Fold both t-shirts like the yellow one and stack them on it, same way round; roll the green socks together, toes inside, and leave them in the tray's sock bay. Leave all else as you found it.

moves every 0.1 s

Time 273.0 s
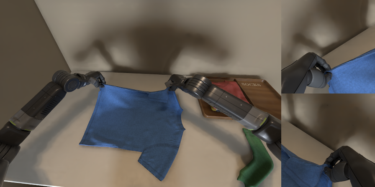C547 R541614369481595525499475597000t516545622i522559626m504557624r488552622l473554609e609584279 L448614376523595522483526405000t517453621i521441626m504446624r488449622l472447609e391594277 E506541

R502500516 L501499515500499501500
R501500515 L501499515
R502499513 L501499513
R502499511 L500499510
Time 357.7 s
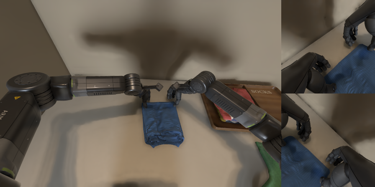C547 R545626357486598487472508596046t515516624i521577625m504578625r488578622l472580609e607586279 L510626355515598488479491403046t515484624i521422625m504422625r487422622l472420609e423561312 E506541

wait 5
R499498499
hold
hold
R499499499
hold
L499499499
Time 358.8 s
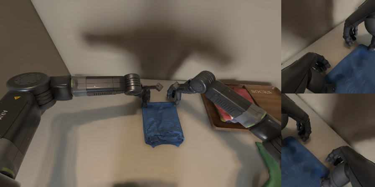C547 R545626357486598487473508596046t515516624i521577625m504578625r488578622l472580609e607586279 L510626355515598488480491403046t515484624i521422625m504422625r487422622l472420609e423561312 E506541

R499504499e500499500 L499503500
R498509498e500501500 L498509501
R498512498 L499512501
R498512498 L499512500
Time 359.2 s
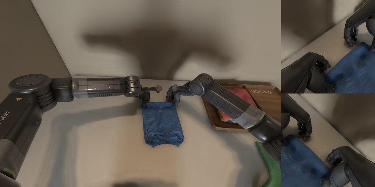C547 R544629357486598487473509596046t515516624i521577625m504578625r488578622l472580609e607586278 L509629355515598488479491403046t515484624i521422625m504422625r487422622l472420609e423563312 E506541

R498508499 L500508499
R499505499 L500506499
L500503499
R500502499
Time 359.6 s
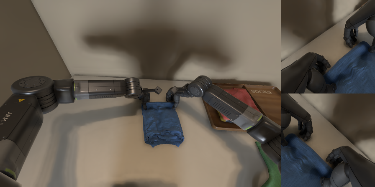C547 R544631357486598487473508596046t515516624i521577625m504578625r488578622l472580609e607587279 L510631356515598488480491402046t515484624i521422625m504423625r487422622l472420609e423564312 E506541

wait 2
Rt500501500
R500501499
Lm500499501
hold
Rr500497500l500497500 Lr500503500l500503500
R500501498t500508500i500496500m500498500r500494500l500494500 L499502497t500492499i500504500m500501500r500506500l500506500
R500501497t501515498i500492499m500497500 Lt501484497i500508499m500503499
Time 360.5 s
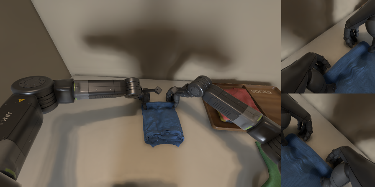C547 R544631357486598487472508596042t515518624i521575625m504577625r488574622l472575609e607587279 L509631356515598488479491402043t515482624i521425625m504423625r487426622l472424609e423564312 E506541

Rt502523495i500488498m500494499r500496500 L499503496t502477495i499512498m500506499
R501501497t501520495i500490498m500493499r500496500l500497500 L499502497t501481496i499510498m500507499r500503500l500503500
R501501497t501519495i500489498m500492499r500495500l500495500 L499502497t501482495i500510498m500508499r500504500l500504500
Rt500513496i500491498m500493499r500494500l500494500 L499501497t501487496i500509498m500507499r500506500l500506500
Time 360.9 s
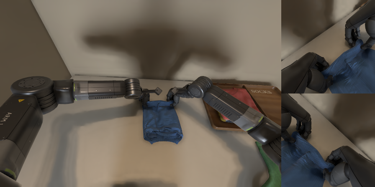C547 R544632356486598487472508596010t517540620i521563623m504568624r488569622l472571609e607587278 L509631355515598488479492403011t517460620i521437623m504432624r487430621l472429609e423565312 E506541

R500500497i500492498m500494499r500495500l500495500 L498501496m500506500r500506500l500505500
R500500497t500508497i499492498m500495499r500495500l500495500 Lt500492498i500507499m500505500r500505500l500505500
R500500496t500508498m500496500r500496500l500496500 L499501497t500492498i500508499m500505500r500504500l500504500
Rt500509497i499491498m500496500r500497500 L499501496t500490497i500509498m500505499r500504500l500504500
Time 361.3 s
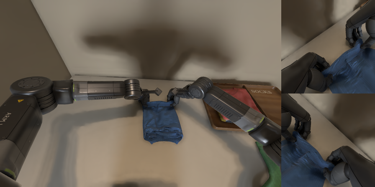C547 R544632355486598487473508596006t517541620i520562624m504563624r488563622l472565609e608587277 L509631354515598488479492402006t517459620i521438624m504436624r487437622l472435609e423565311 E506541

R500500497t500510497i500490498m500496500r500497500l500497500 Li499510498m500505499r500504500l500504500
R501500497t500511496i500489497m500496499 L498501496t500489496i499511497m501506499
R501500496t500512496i500489497m500495499r500497500l500497500 L498501496t500488496r500502500l500502500
Rt500513495i500488496 L498501496t500487495i500512496m500506498r500502500l500502500
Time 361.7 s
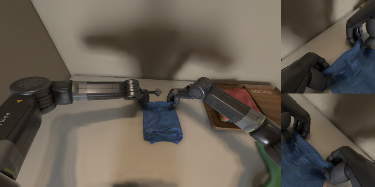C547 R544631354486598487473508596005t517542621i521562625m504562624r488560622l472561609e608587277 L509631353515598488479492402005t517458621i520438625m504438625r487440622l472439609e422565311 E506541

R501500496m501495499r500498500l501498500 L499501496t500486495m500506498r500503500l500502500
Rt500514494i500487496m501495498r500498500 L499502496i500513496l500502500
R501501497l500499500 L499502496t500486494e500498500
R500501497m500494498l500499500 L498502496t500486494i499514496m500507498r500502500l500502500
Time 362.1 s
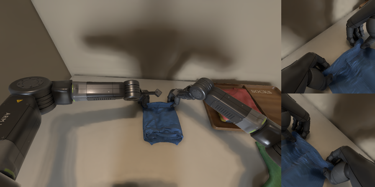C547 R545632354486598487473508596005t518542621i522562625m505561624r488558622l472560609e609588276 L509631353515598488480492402004t518458621i521438625m504439625r487442622l472441609e422565311 E506541

R500500496i499486496r500499500l500499500 L498501496
Lt500485494
Rt500515494r500499500l500499500 L499501497i500515495r500501500
R501501498t500516494i499486495m500494498r500498500l500499500 Lm501507497r500501500l500501500
Rl500499500 Lt500484493
Rl500499500 L499502498r500501500
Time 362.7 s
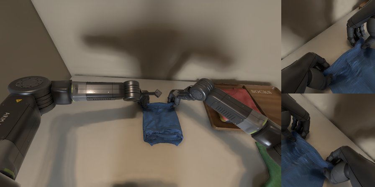C547 R545632353486598488473508596005t518541622i522562625m504560625r488556622l472558609e610588276 L509631352515598488479492402004t518458622i521438625m504440625r487444622l472443609e422564311 E506541

R500501499t500516493i499485495m500493497l500499500
hold
Rl500499500
Rt500517493r500499499
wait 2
R501497497500502500500i498484495r500499500 L500498498500501500500
R502492496501504501500 L501492498501503500500
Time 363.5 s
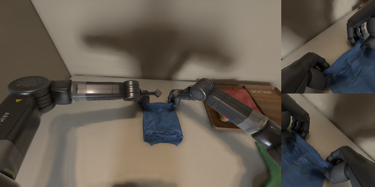C547 R545631353485598488474508596004t518541622i521562626m504560625r487555622l472557609e610588275 L509631352515598488479492403004t518458622i521438625m504440625r487444622l472443609e422564311 E506541

R503487495502505501500 L502487499502505500500
R503484494503505500500t500518492i499484494m501493497r500498500l500499500 L502484499503505499500
R502483493503506500500 L502483499504505499500t499492497i499510497m500504498r500501500
R502482493503506501500 L502482499504505499500t498497499i499507498m500503499
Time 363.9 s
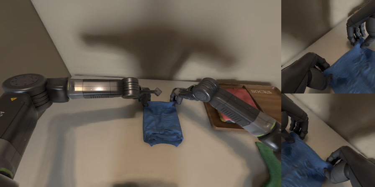C547 R546625351483598493482504598004t517541622i520561626m504559625r487554622l472556609e612587273 L510625352515598491472496404004t518458622i521439625m504440625r487445622l472443609e420562311 E506541

R501481494504505501500i500484494 L501480500503503499500l500501500
R501480494504504500500 L500479499503502499500i500508498e496488500
R500479494503502500500 L500478498504501499500
R500477494504501500500 L499478497504500498500
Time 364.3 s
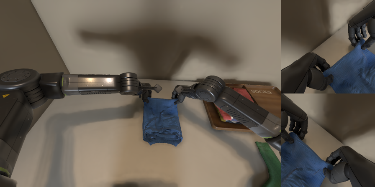C547 R546617349483598498486499599004t517541622i521561626m504560625r487554622l472556609e615585272 L510617352516599496469501405005t517460622i521440626m504441625r487445622l472444609e419557311 E506541

R500477493504501501500 L499477495504499498500
R499476492504501501500 L499477494504499499500
R499476492504501501500 L499475493504499499500
R499475492505501500500 L499475492504499499500
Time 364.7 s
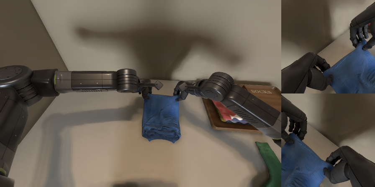C547 R546608346481598505488493599004t517541622i521561626m504560625r487554622l472556609e617583270 L510608350519598501471507405005t517460622i521440626m504441625r487445622l472444609e416554310 E506541

R499475493505500500500 L498475492505500498500e495488498
R499474493504500501500e506489500 L498475492505500498500
R499474494504501501500 L498475493504499499500
R499474495505501501500 L499474494504499499500
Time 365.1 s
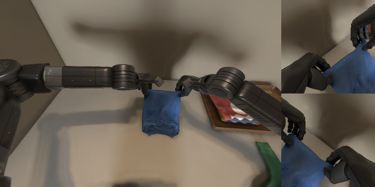C547 R546598344481597511489487598004t517541622i521561626m504560625r487554622l472556609e619579270 L510598347520598508472513405005t517460622i521440626m504441625r487445622l472444609e414550309 E506541

R499473496505501500500 L499474495504499499500
R500473497504501500500 L499473497504499498500
R499474498504501501500 L499474498504499498500
R500474499504501501500 L499474498505500499500
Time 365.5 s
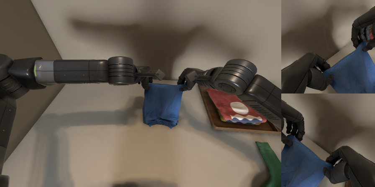C547 R546588344480596517490480598004t517541622i521561626m504560625r487554622l472556609e620576271 L510587347523596514473520406005t517460622i521440626m504441625r487445622l472444609e413546309 E506541

R500474499505500500500 L499475498504500499500e500487498
R500473499505500500500 L500474499504499499500e498486498
R500475498504501501500 L499474499504499498500e500488498
R500475499504501501500 L499475499504499499500e499488498
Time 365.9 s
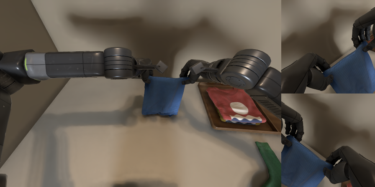C547 R546578344479595523491475596004t517541622i521561626m504560625r487554622l472556609e620572272 L510578347524595519474526407005t517460622i521440626m504441625r487445622l472444609e413541308 E506541

R499476499504501500500 L499477499504499499500
R499476499504501500500 L500476499504500499500
R499478499503501501500 L499478499503500499500
R500478499503500501500 L499478500503499499500
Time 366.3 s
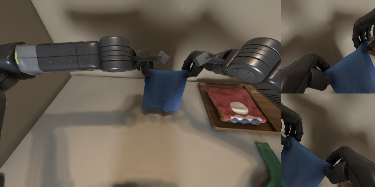C547 R546569344479594528492470595004t517542622i521561626m504560625r487554622l472556609e620570274 L510569347525594524475530408005t517460622i521440626m504441625r487445622l472444609e412537307 E506541

R500479500503500500500 L499480500503499499500
R500480500504500500500 L500480499503500499500
R500481500 L499481500503500499500
R500482499503501500500 L499482500503499499500
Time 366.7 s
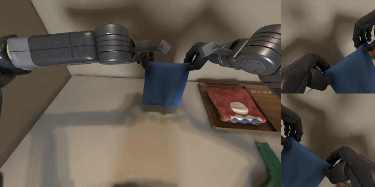C547 R546562345479592532492466594004t517542622i521561626m504560625r487554622l472556609e619567276 L510562348526592528476534409005t517460622i521440626m504441625r487445622l472444609e412534307 E506541

R499483500503501500500 L499484500502499499500
R499484500 L500484500502500499500e500491499
R500489500501500501500 L499489500502500499500
L499494499
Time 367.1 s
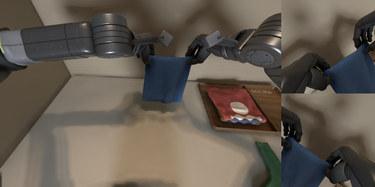C547 R546556345478591534493464593004t517542622i521561626m504560625r487554622l472556609e618564277 L510557348527591530477537410005t517460622i521440626m504441625r487445622l472444609e412531306 E506541

R499498499501500500500
hold
hold
hold
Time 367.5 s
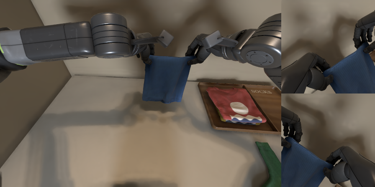C547 R546556345479591535493463593004t517542622i521561626m504560625r487554622l472556609e618564277 L510557348527591531477537410005t517460622i521440626m504441625r487445622l472444609e412531306 E506541

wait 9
B500498500
B500492500
B500482500
B500471500
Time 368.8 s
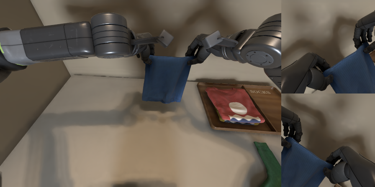C547 R546556345479591535493463593004t517542622i521561626m504560625r487554622l472556609e620564277 L510557348527591531478537410005t517460622i521440626m504441625r487445622l472444609e414531306 E506541

B500460500
B500452500
B501446500
R499500499500500500500 Lt499493498m500503499 B501438499
